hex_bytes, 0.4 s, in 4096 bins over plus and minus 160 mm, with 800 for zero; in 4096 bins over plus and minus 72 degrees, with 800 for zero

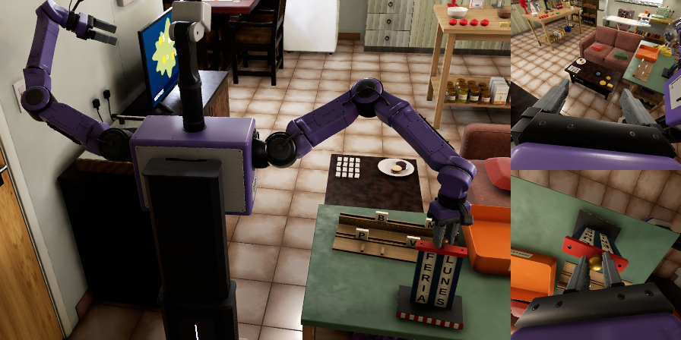R 480 883 1069, 0 100 0, -96 0 -28, 26. L -518 496 1768, 86 43 26, 23 13 -96, 94. Base. Camera 1148, -2 52 86, 100 3 0

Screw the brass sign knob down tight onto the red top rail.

7FE7FD815802800D02BB5800800800800800800000800800800
